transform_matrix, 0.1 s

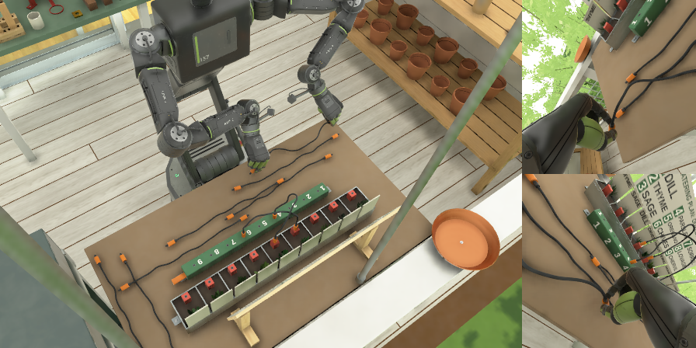R 413 -41 842, 3 -31 -95, 100 5 2, 2, tips 14 35 125, 16 59 126, 7 45 62, -10 43 56, -22 42 51. L 398 312 857, -1 31 -95, -100 -5 -1, 1, tips 14 -37 124, 15 -61 126, 7 -45 63, -11 -43 56, -22 -42 51. Base. Camera 1141 -536 2206, -43 31 -85, 55 83 3
right matrix: -0.045 0.998 0.034 0.413 0.951 0.054 -0.306 -0.041 -0.307 0.018 -0.952 0.842; gripper: 0.002; thumb: 0.014 0.035 0.125; index: 0.016 0.059 0.126; middle: 0.007 0.045 0.062; ring: -0.010 0.043 0.056; little: -0.022 0.042 0.051
left matrix: 0.052 -0.999 -0.010 0.398 -0.951 -0.052 0.305 0.312 -0.305 -0.006 -0.952 0.857; gripper: 0.001; thumb: 0.014 -0.037 0.124; index: 0.015 -0.061 0.126; middle: 0.007 -0.045 0.063; ring: -0.011 -0.043 0.056; little: -0.022 -0.042 0.051
base: 0.000 0.000 0.000

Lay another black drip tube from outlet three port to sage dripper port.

right matrix: 0.011 0.999 0.040 0.419 0.962 0.000 -0.273 -0.040 -0.272 0.042 -0.961 0.847; gripper: 0.000; thumb: 0.016 0.046 0.121; index: 0.018 0.047 0.123; ring: -0.011 0.042 0.056; little: -0.021 0.042 0.051
left matrix: 0.045 -0.999 -0.002 0.408 -0.964 -0.044 0.263 0.304 -0.263 -0.010 -0.965 0.864; gripper: 0.000; thumb: 0.015 -0.045 0.122; index: 0.016 -0.051 0.123; ring: -0.010 -0.043 0.056; little: -0.021 -0.041 0.051
